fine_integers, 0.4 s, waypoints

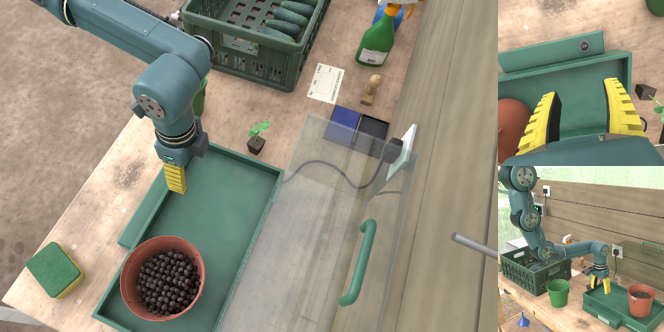R 351 -98 117, 1 -1 -100, -7 100 -1, 67. Camera 566 -347 733, -16 44 -89, 92 39 3
35081,-9792,11706,-1112,31251,-98,6675

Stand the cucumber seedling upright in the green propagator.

35541,-6162,14136,-9133,28943,-1173,5387
